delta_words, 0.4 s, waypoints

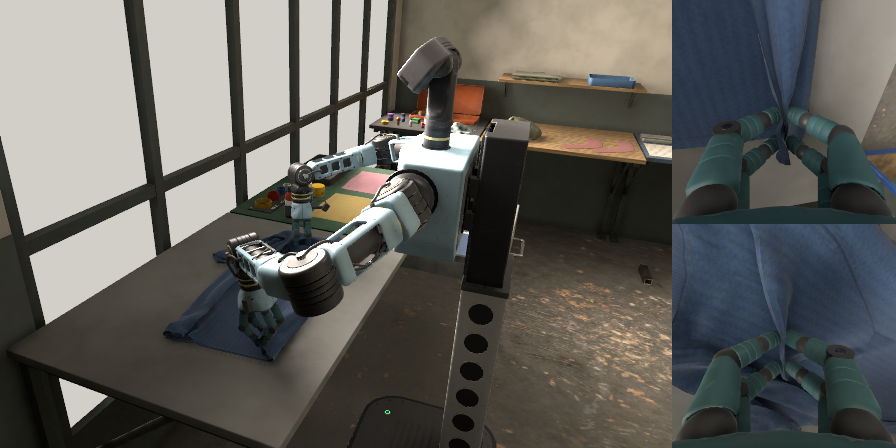R -92 726 1498, 2 99 -14, 16 -14 -98, 0, tips 19 -9 129, 19 7 129, -19 8 129, -19 -8 129. L -147 729 995, 17 98 -6, 93 -18 -33, 0, tips 19 9 129, 19 -7 129, -19 -9 129, -19 8 129. Base. Camera 1512, 1 40 91, 100 -3 0

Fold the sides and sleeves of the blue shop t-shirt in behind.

R left 14 down 6 away 6 tipnear 6 ccw 1 tipright 1t500524485i500466474m500464473r500536472 L left 9 down 6 away 4 tipnear 2 tipright 5 close 1t500476485i500534473m500536472r500465473 B500500500
